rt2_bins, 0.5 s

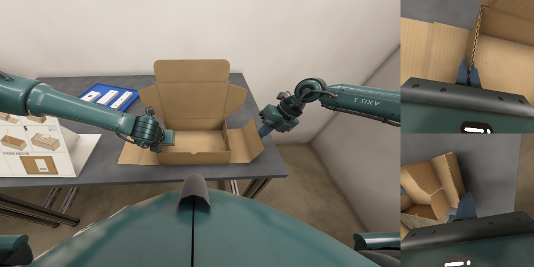R 442 -230 64, 1 39 -92, -1 -92 -39, 0. L 458 128 18, 47 -1 -88, -3 -100 -1, 3. Base. Head -2 50. Camera 104 -3 482, 65 -2 -76, -3 -100 0

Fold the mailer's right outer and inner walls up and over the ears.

0 128 134 99 96 129 128 255 128 128 128 128 128 128 254 128 128 128 128 128
